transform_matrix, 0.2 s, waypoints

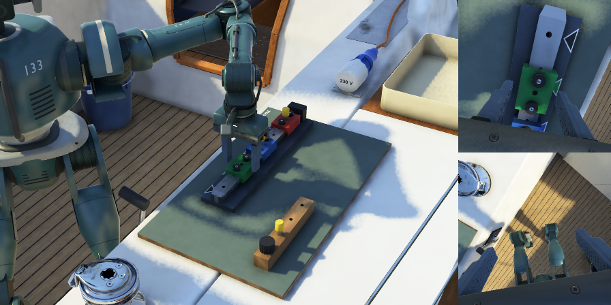R 449 -72 344, 0 0 -100, 0 -100 0, 110. L 301 458 70, 1 0 -100, -75 -66 -1, 60. Base. Camera 1438 111 956, -78 22 -59, 29 96 -3
right matrix: 1.000 0.000 0.000 0.449 0.000 -1.000 0.000 -0.072 0.000 0.000 -1.000 0.344; gripper: 0.110
left matrix: 0.659 -0.752 0.005 0.301 -0.752 -0.659 0.003 0.458 0.001 -0.006 -1.000 0.070; gripper: 0.060
base: 0.000 0.000 0.000

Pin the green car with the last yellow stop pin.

left matrix: 0.665 -0.747 0.004 0.320 -0.747 -0.665 0.002 0.459 0.001 -0.005 -1.000 0.098; gripper: 0.033
